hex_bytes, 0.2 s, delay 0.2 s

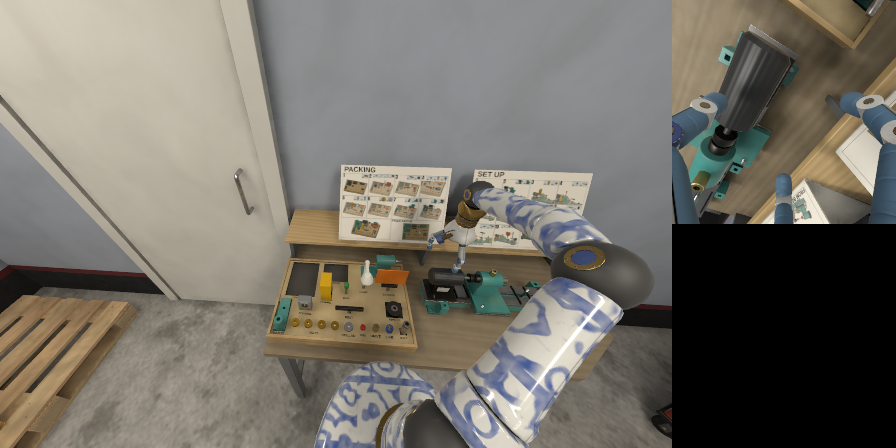R 394 600 510, 1 100 1, 6 -1 100, 111, tips 0 -64 146, 55 32 147, -55 32 147. Base. Head 4 42. Camera 812, 0 67 74, 100 0 0

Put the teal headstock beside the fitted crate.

5A878A7FD7F480E7FC36D800800800800800800800800800800800800800800
